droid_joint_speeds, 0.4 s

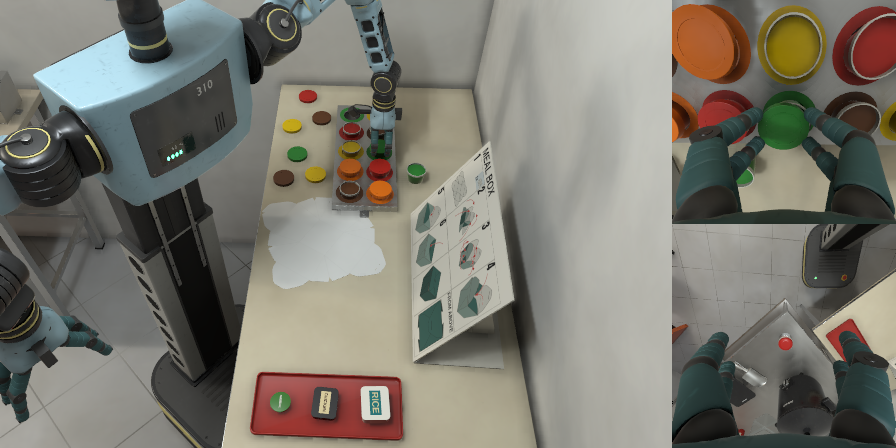R joints 85 114 -72 139 101 -97 -64, 268 -392 373, 0 0 -100, 0 100 0, 112, tips 19 -66 131, 19 66 131, -19 66 131, -19 -66 131. L joints 45 107 -118 98 106 -18 -75, 104 570 57, 0 -1 -100, -64 77 -1, 42, tips 19 28 131, 19 -30 131, -19 -30 131, -19 29 131. Torso joints 896. Base. Camera 805 -406 1134, -43 48 -76, 75 66 0

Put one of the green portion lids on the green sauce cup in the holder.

[0.00, 0.00, 0.00, 0.00, 0.00, 0.00, 0.00, 0.00, 0.000, 0.000, 0.000, 0.000, 0.000, 0.000, 0.000, 0.000, 0.000, 0.000, 0.000, 0.000, 0.00, -0.01, -0.01, -0.01, 0.01, 0.01, -0.01, 0.76, 0.001, 0.006, -0.001, 0.000, -0.007, 0.000, 0.000, -0.009, 0.000, 0.000, 0.008, 0.000, 0.000, 0.000, 0.000, 0.000]
